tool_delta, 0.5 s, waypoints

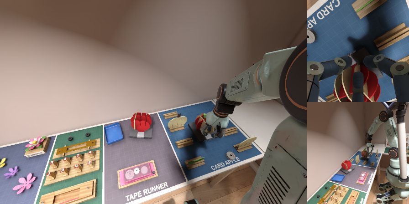R 286 534 350, 2 100 1, -68 0 73, 22, tips 0 -19 146, 16 10 146, -16 10 146. Base. Camera 689, 0 68 74, 100 0 0

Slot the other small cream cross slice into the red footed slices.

R353373514500501539501t500500500i499500500m500500500 B500500500
